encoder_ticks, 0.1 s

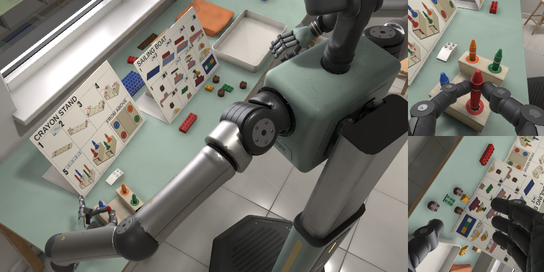R joints 78 91 -102 117 -30 22 45, 458 -301 263, 34 69 -64, 14 64 75, 56, tips 0 -48 145, 23 26 146, 0 26 147, -23 27 147. L joints -33 72 -1 63 -48 65 93, 322 545 123, 49 -74 -45, -83 -55 -1, 8, tips 0 14 145, 23 -95 136, 0 -12 147, -23 -90 139. Torso joints 824. Base. Camera -328 697 1336, 47 -39 -79, -60 -80 3
2939,3086,891,3377,1712,2296,2558,56,0,-48,145,23,26,146,0,26,147,-23,27,147,1669,2866,2032,2760,1505,2784,3111,8,0,14,145,23,-95,136,0,-12,147,-23,-90,139,824,0,0,2048

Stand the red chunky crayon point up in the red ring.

2939,3086,891,3376,1712,2296,2558,56,0,-48,145,23,26,146,0,26,147,-23,26,147,1690,2865,2004,2751,1514,2788,3113,0,0,11,144,23,-96,135,0,-6,145,-23,-89,139,824,0,0,2048
